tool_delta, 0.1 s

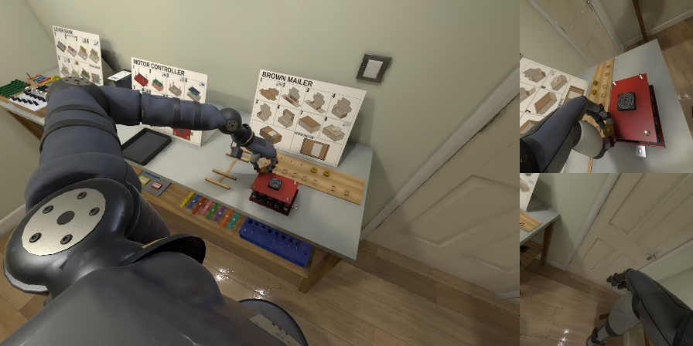R 545 292 -116, 0 100 0, 62 0 78, 96, tips 15 -12 123, 21 106 124, 4 106 125, -13 107 122, -28 104 102. L 12 532 457, -3 100 0, -100 -3 -9, 16, tips 16 -32 124, 25 -62 126, 5 -62 125, -10 -41 57, -21 -41 52. Base. Head 38 50. Camera 623, 0 77 64, 100 0 0

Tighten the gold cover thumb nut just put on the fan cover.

R500500500 L500500499501499536485t501476490i497514495m500512494r500500500l500499499 B500500500 E499500
